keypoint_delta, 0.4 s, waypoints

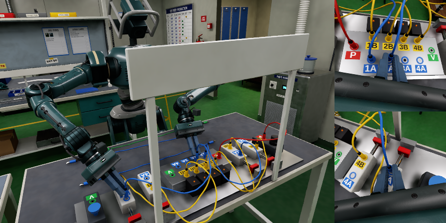R -154 450 514, 65 70 -29, -41 0 -91, 10. L 92 451 709, 21 70 -69, -96 0 -29, 10. Base. Camera 530, -2 36 93, 100 4 0

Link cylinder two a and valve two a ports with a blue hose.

R499512500495501491503501510 L500511500510501505491501499 B500500500
